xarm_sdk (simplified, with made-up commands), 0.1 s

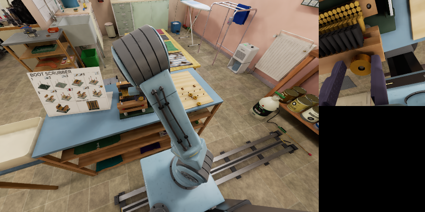R 493 102 148, 0 0 -100, -15 -99 0, 39. Base. Head -19 52. Camera 11 160 665, 59 -20 -78, -32 -95 0
arm.set_servo_cartesian([492.6, 102.3, 148.5, 180.0, 0.0, -8.4])
arm.set_gripper_position(462)
base.move(0.0, 0.0, 0.0)
head.move(-18.8, 51.6)

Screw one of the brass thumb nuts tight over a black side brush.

arm.set_servo_cartesian([492.5, 102.5, 148.4, 180.0, 0.0, -8.2])
arm.set_gripper_position(476)
base.move(0.0, 0.2, 0.0)
